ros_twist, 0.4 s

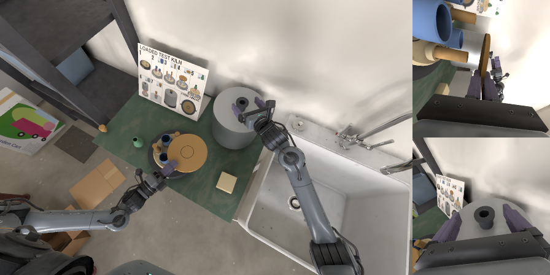R 655 5 285, 74 60 -32, 63 -78 0, 94. L 344 210 169, 90 -43 2, -1 1 100, 10. Base. Head 20 66. Camera 216 20 860, 38 14 -91, 34 -94 0

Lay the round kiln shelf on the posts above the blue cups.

right_twist: {linear: {x: 0.000, y: 0.000, z: 0.000}, angular: {x: 0.00, y: 0.00, z: 0.00}}
right_gripper: {position: 0.094}
left_twist: {linear: {x: 0.016, y: 0.183, z: -0.020}, angular: {x: 0.00, y: -0.01, z: 0.24}}
left_gripper: {position: 0.000}
cmd_vel: {linear: {x: 0.000, y: 0.000}, angular: {z: 0.000}}
head: {pan: 0.00, tilt: 0.00}
